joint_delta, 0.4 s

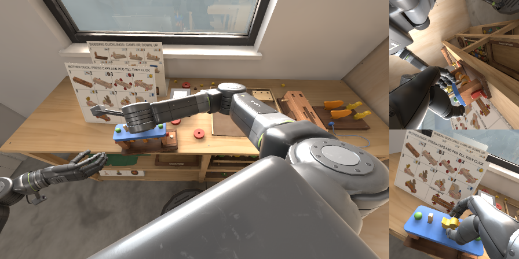R joints 68 18 -79 115 27 -101 115, 449 26 165, 17 31 -94, 91 -41 3, 28, tips 15 25 124, 23 68 126, 7 68 125, -10 42 58, -22 39 53. L joints 9 55 -17 99 126 -66 -167, 415 223 113, 70 -65 -31, 70 71 10, 59, tips 15 -10 124, 22 -84 125, 4 -84 125, -12 -85 122, -27 -86 109. Torso joints 323. Base. Head -27 55. Camera 65 -31 602, 49 -26 -83, -46 -89 1

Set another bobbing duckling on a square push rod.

R528577548576571458476504t500498500i500502500m500502500r500498508l501500506 L500500499500499500500501t500499501i500501500m500500500r500500500l500500500 B500500500 E500500
